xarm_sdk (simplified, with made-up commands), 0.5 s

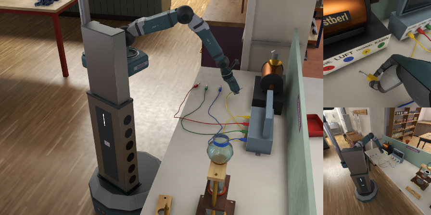R 498 -467 837, 60 21 -77, -39 -77 -51, 5, tips 15 32 124, 16 58 126, 6 45 63. Base. Camera -1240 -1388 1970, 63 55 -54, 65 -76 -2
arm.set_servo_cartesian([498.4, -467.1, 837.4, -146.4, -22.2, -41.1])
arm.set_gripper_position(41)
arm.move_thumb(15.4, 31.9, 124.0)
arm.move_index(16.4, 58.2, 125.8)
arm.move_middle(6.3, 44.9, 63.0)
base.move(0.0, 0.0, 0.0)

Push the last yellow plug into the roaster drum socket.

arm.set_servo_cartesian([485.6, -470.2, 834.3, -139.7, -16.5, -62.5])
arm.set_gripper_position(0)
arm.move_thumb(16.4, 40.1, 122.0)
arm.move_index(17.4, 49.8, 123.1)
arm.move_middle(6.3, 44.9, 62.9)
base.move(-0.1, 0.0, 0.0)
